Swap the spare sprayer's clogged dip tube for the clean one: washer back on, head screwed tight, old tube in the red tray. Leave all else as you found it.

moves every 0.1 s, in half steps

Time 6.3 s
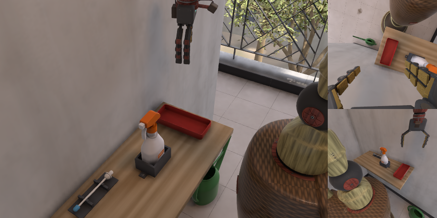C541 R517641486500600500479500402132e584526419

R502496499
B500504500
B499513500
B497526500
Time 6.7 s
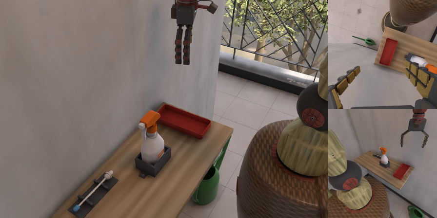C541 R517641484500600499479499402132e584526417

B495539500
R502494487 B495549501
B494555501
B494558500
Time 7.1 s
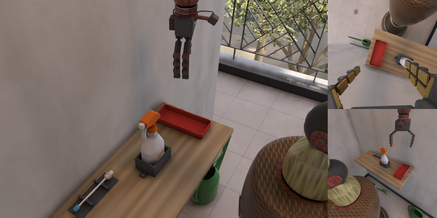C541 R515640462500600500479500402132e582526398

B494557500
B494553500
B495545501
B496535501
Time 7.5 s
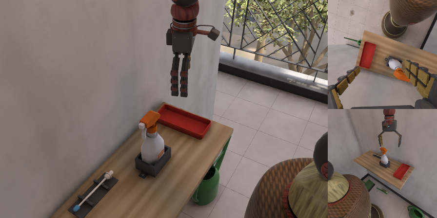C541 R513641442500600500479500402132e580526377

B498522500
hold
hold
hold
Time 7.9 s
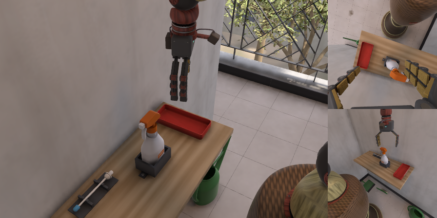C541 R512641439500600499479500402132e579526372

hold
hold
hold
hold
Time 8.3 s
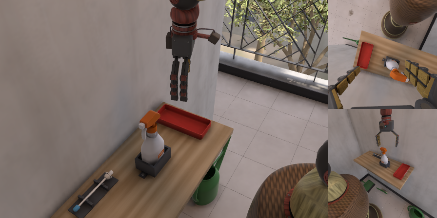C541 R512641439500600500479500402132e579526372

hold
R493498495500506500460
R485500490500512500460
R483500487500522500460
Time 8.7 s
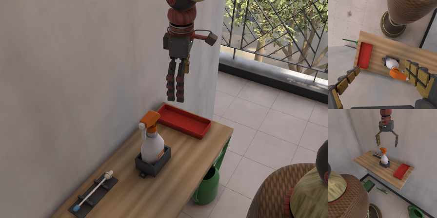C541 R511641438500600499475500403132e578526372

R484500488500528500500
R487498489501534502460
R488498491501538502460
R488498491500538500460
